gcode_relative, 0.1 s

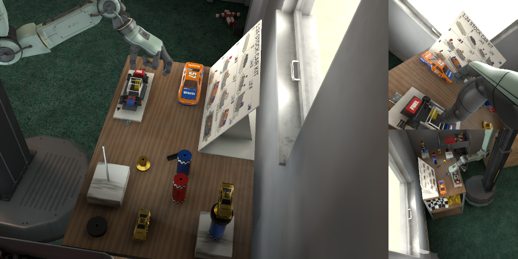R 494 168 907, 1 -11 -99, 100 6 1, 95, tips 19 0 149, 31 113 150, 8 115 150, -13 48 80. Camera 760 -844 1850, -5 63 -77, 98 18 9

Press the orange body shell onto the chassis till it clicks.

G91 G1 X20.1 Y10.1 Z-2.4 A-0.5 B0.3 C0.0 S90.2
M100 (thumb) 0.0 1.3 0.1
M100 (index) 0.0 -1.7 0.5
M100 (middle) 0.0 -3.6 0.0
